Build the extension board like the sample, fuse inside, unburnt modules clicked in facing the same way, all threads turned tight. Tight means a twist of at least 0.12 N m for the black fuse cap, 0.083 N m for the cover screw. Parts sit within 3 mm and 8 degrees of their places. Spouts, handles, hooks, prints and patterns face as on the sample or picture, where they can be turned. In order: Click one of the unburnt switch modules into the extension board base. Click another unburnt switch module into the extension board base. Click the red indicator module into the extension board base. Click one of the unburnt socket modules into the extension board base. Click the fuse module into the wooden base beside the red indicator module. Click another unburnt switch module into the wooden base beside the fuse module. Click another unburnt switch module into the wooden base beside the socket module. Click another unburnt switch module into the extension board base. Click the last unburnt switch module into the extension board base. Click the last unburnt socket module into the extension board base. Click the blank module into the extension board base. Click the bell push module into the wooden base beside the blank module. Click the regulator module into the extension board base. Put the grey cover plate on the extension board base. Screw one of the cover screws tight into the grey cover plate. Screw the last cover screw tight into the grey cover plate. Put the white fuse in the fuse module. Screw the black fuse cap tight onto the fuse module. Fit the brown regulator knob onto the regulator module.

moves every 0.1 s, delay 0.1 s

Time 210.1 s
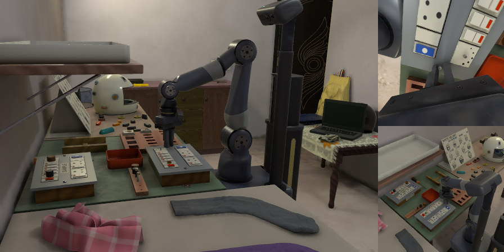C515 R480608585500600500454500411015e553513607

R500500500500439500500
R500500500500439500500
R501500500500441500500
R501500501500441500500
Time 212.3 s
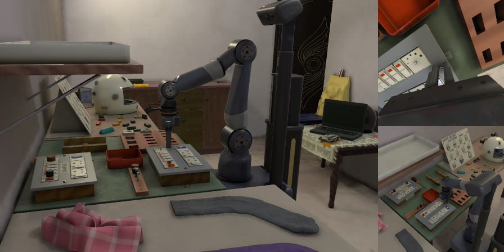C515 R480608585500600500495500600015e553513607

hold
R500500500
hold
hold
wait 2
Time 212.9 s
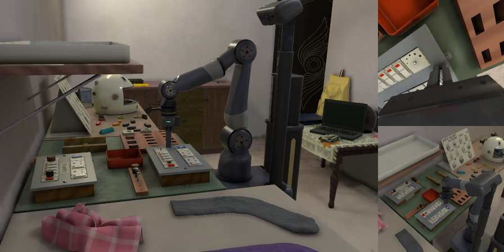C515 R480607585500600500495500600008e553513607

R500500499499505500500
R500500499499525500500
R500500499500547500500
R500500499500557500500
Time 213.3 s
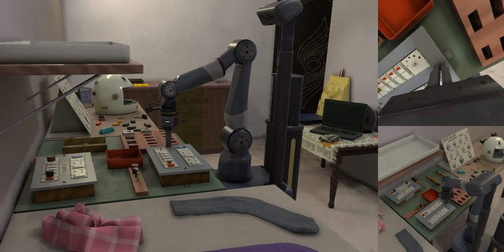C515 R480608586500600500520500598008e553513607

R500500498500560500500
R500500498500560500500
R500500498500560500500
R500500498500562500500
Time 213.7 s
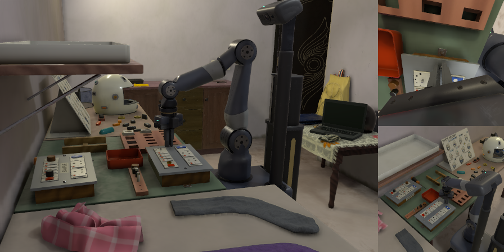C515 R480608586500600500588500547008e553513608

R499500497500561500500
R499500497500560500500
R498500497500560500500
R498500497499561500500
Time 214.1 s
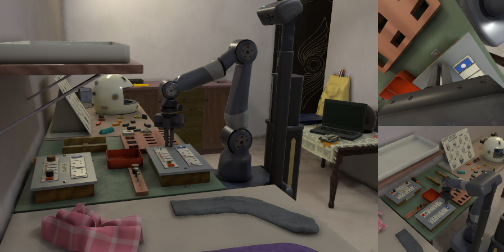C515 R480608586500600500592500461008e553513608

R498500498499561500500
R498500498500561500500
R497500498500560500500
R497500498500561501500
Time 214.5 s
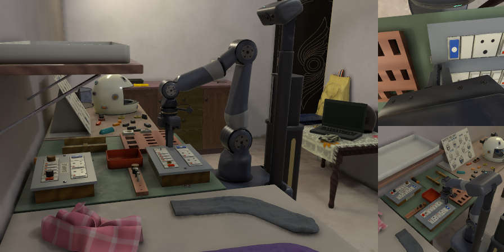C515 R481608586501600500527500404008e553513607

R497500498500561501500
R497500499500561501500
R497500499500560500500
R497500499501559500500
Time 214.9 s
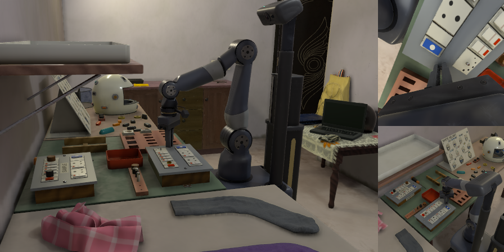C515 R481608585500600499442500419008e553513608

R498500500501560500500
R498500500500560500500
R498500500500561500500
R498500500500561500500
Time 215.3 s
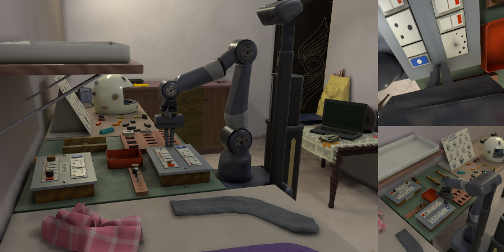C515 R480608585500600500400500493008e553513607

R499500500500561500500
R499500500500561500500
R499500500500556500500
R499500500500535500500
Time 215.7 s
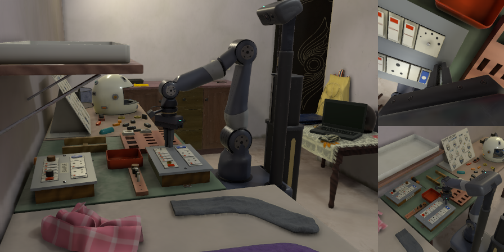C515 R480608585500600499433500574008e553513608

R500500500500513500500
hold
hold
R500500500500499499510
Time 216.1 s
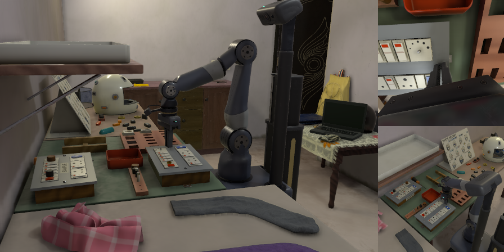C515 R480608585500600500450500586008e553513608

R500500500500499500507
R500500500500500500500
hold
R500500500500496500500
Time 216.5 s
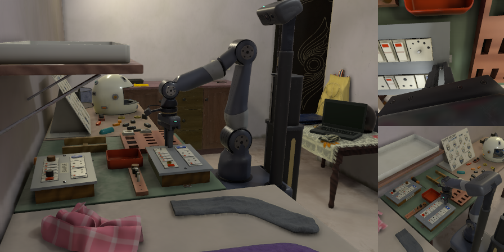C515 R480608585500600500449500586015e553513607

R500500500500475500500
R500500500500453500500
R500500501500443500500
R500500501499440500500
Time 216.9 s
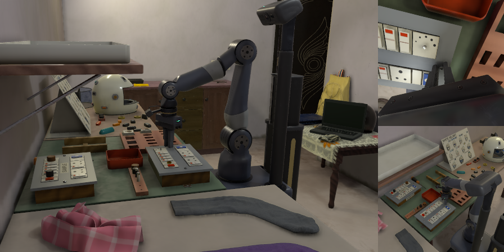C515 R480608585500600500416500554015e553513607

R500500501499441499500
R500500500500441500500
R500500500500440500500
R500500500500439500500
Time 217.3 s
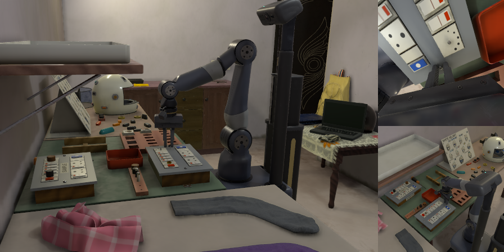C515 R480608585500600500405500469015e553513607

R500500501500440500500
R500500500499441500500
R500500500499441500500
R500500501500441500500
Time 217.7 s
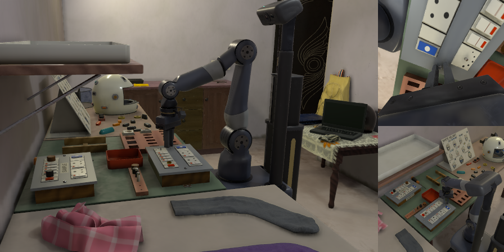C515 R480607585500600499465499406015e553513607

R500500501500440500500
R500500500500440500500
R500500500500441500500
R500500500500440500500
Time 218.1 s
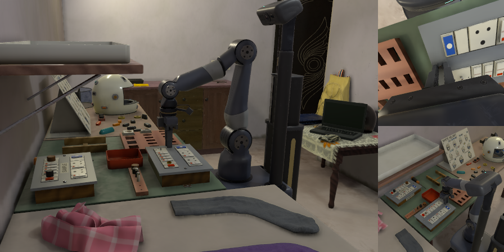C515 R480608585500600500551500414015e553513607

R500500501500441500500
R500500501500440500500
R500500500500440500500
R500500500500440500500
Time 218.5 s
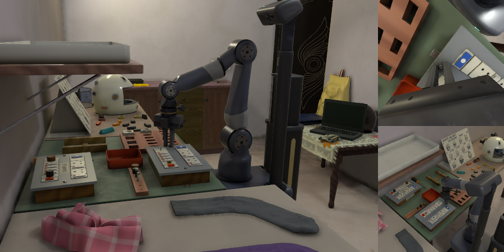C515 R480608585500600500599500486015e553513607

R500500500499440500500
R500500500499441500500
R500500501500440500500
R500500501500441500500
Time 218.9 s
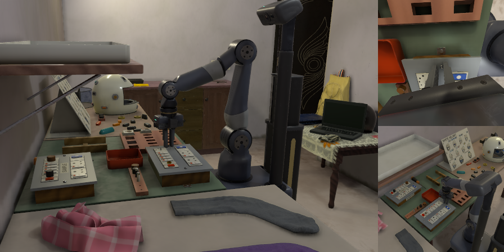C515 R480608585500600499573501568015e553513607

R500500500500440500500
R500500500500444500500
R500500500500465500500
R500500501500487500500
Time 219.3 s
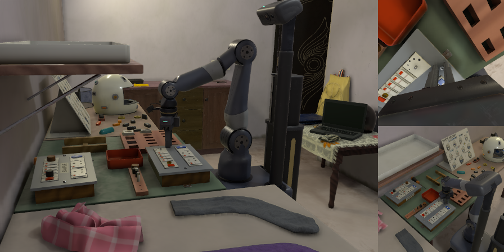C515 R480608585500600500500500600015e553513607

hold
hold
hold
hold
R500500500500500500485
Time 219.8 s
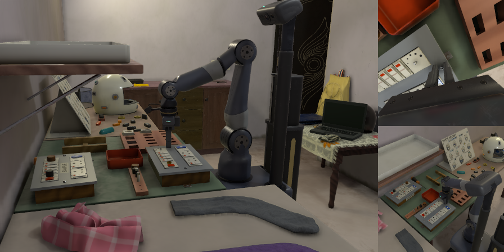C515 R480608585500600500495500600015e553513607

hold
hold
hold
R501500499499514500500
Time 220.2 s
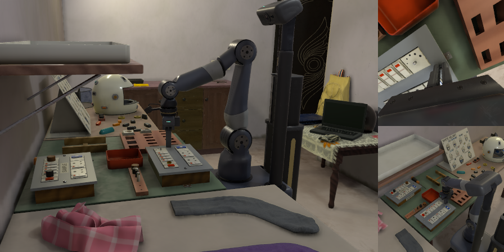C515 R480608585500600500494500600008e553513607

R501500499499537500500
R501500499500554500500
R500500499500559500500
R500500498500561500500
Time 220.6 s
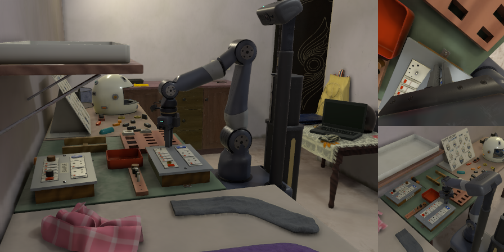C515 R480608586500600500559500581008e553513607

R500500498500560500500
R500500497500561500500
R500500497500561500500
R499500497500560500500
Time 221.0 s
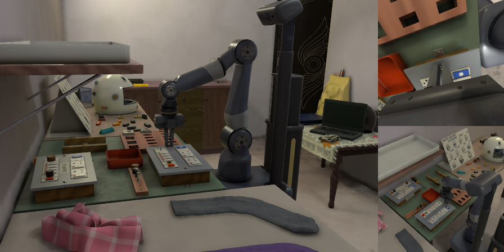C515 R480608586500600500600500504008e553513608

R499500497499560500500
R498500497499561500500
R498500497500561500500
R498500497500561500500
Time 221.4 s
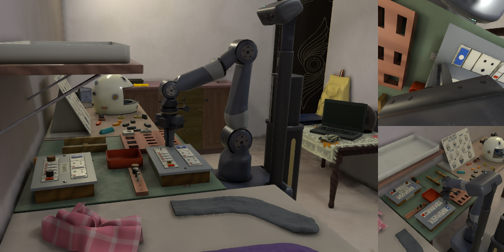C515 R481608586501600500566500425008e553513608

R497500498500560501500
R497500498500561501500
R497500498500561501500
R497500499500561501500
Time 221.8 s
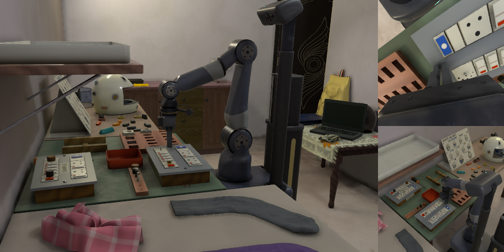C515 R481608585501600500483500401008e553513607

R497500499500561501500
R497500499501561501500
R497500500501560500500
R497500500500560500500
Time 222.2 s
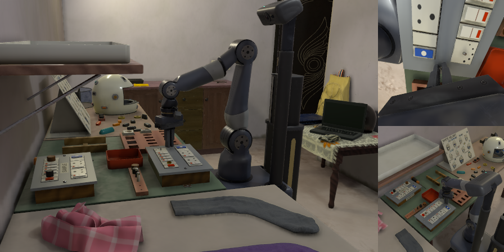C515 R480608585500600500413500451008e553513607

R498500500500561500500
R498500500500562500500
R498500500500560500500
R499500500500560500500
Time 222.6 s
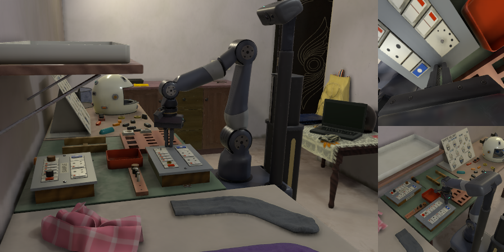C515 R480608585500600500407500537008e553513607

R499500500500561500500
R500500500500547500500
R500500500500523500500
hold
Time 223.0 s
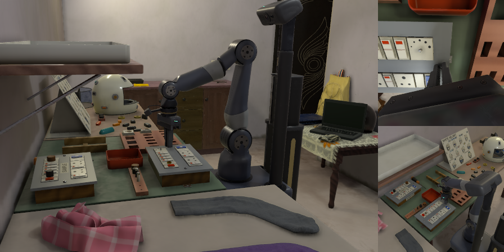C515 R480608585500600500449500586008e553513608

hold
R500500500500500500510
R500500500500500500506
hold
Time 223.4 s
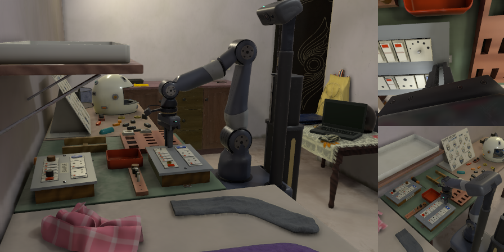C515 R480608585500600500450500586015e553513608

hold
R500500500500495500500
R500500500500475500500
R500500501500453499500
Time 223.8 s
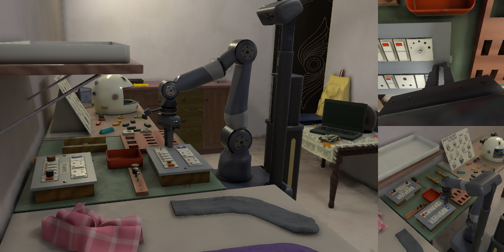C515 R480608585500600500436500577014e553513607

R500500501500443499500
R500500500499440500500
R500500500499441500500
R500500500500441500500
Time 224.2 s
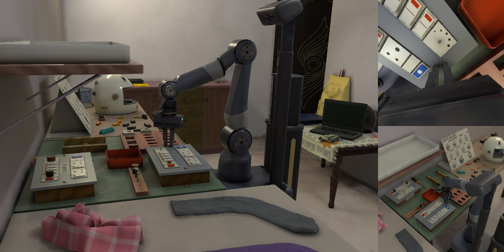C515 R480607585500600499400500502014e553513607

R500500500500440500500
R500500501499440500500
R500500501499441500500
R500500500500441500500
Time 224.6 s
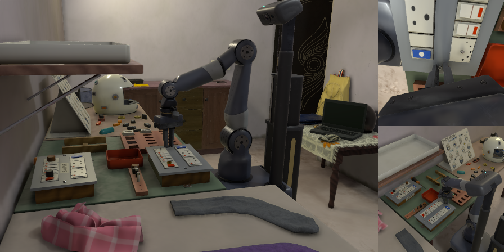C515 R480608585500600499436500423014e553513607

R500500500500441500500
R500500500500441500500
R500500501500440500500
R500500501500440500500
